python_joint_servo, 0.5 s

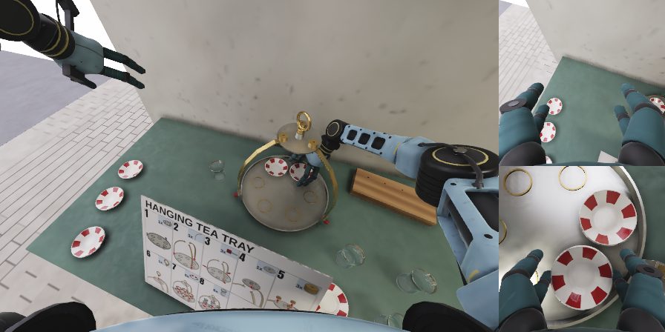R joints 77 32 -109 51 127 -60 -1, 568 -198 33, -5 43 -90, 99 11 0, 108, tips 19 -62 131, 19 62 131, -19 53 133, -19 -53 133. L joints 101 68 -77 103 76 -79 126, 581 331 409, 64 1 -76, 0 -100 0, 108, tips 18 62 131, 19 -62 131, -19 -59 131, -19 59 132. Torso joints 682. Base. Head 0 52. Camera 129 1 635, 61 0 -79, 0 -100 0
right.servo_j([1.351, 0.551, -1.909, 0.891, 2.217, -1.053, -0.018])
right.gripper.move(0.108)
right.move_thumb(0.019, -0.062, 0.131)
right.move_index(0.019, 0.062, 0.131)
right.move_middle(-0.019, 0.053, 0.133)
right.move_ring(-0.019, -0.053, 0.133)
left.servo_j([1.765, 1.182, -1.340, 1.800, 1.324, -1.382, 2.191])
left.gripper.move(0.108)
left.move_thumb(0.018, 0.062, 0.131)
left.move_index(0.019, -0.062, 0.131)
left.move_middle(-0.019, -0.059, 0.131)
left.move_ring(-0.019, 0.059, 0.132)
torso.move(0.682)
base.move(0.000, 0.000, 0.000)
head.move(-0.001, 0.909)

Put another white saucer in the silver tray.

right.servo_j([1.340, 0.545, -1.907, 0.884, 2.216, -1.043, -0.013])
right.move_middle(-0.019, 0.037, 0.135)
right.move_ring(-0.019, -0.037, 0.135)
